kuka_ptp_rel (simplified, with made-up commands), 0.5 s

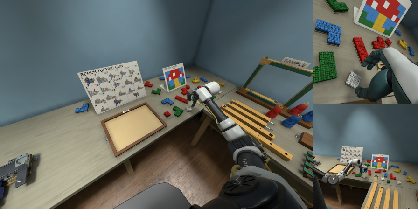R joints 21 54 93 43 -71 19, 520 -540 85, 0 0 -100, 96 -28 0, 49, tips 15 15 124, 24 79 125, 6 79 125, -10 40 66, -21 39 60. Torso joints 258. Base. Head -26 38. Camera 123 -43 600, 64 -34 -69, -43 -90 4

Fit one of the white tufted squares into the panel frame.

PTP_REL {A1 0.08, A2 -3.73, A3 -4.02, A4 -2.98, A5 2.77, A6 -2.29}
